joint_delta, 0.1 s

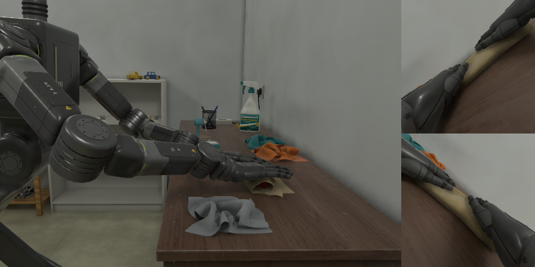R joints 52 33 -71 78 5 -24 60, 635 -115 774, 43 17 -89, 83 32 46, 29, tips 55 104 74, 27 143 97, 4 153 102, -18 145 98, -40 123 85. L joints 41 18 -62 80 -16 -44 70, 609 32 759, 46 -12 -88, -87 12 -47, 30, tips 55 -104 75, 27 -144 97, 4 -153 102, -17 -145 97, -40 -123 85. Torso joints 276. Base. Camera 429 -964 1108, 5 98 -18, 100 -4 1

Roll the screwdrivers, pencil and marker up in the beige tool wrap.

R511487491472510508492501t499499503i500500500m500500500r500500500l500500500 L509491500473504512496501t500501501i500500500m500500500r500500500l500500500 B500500500
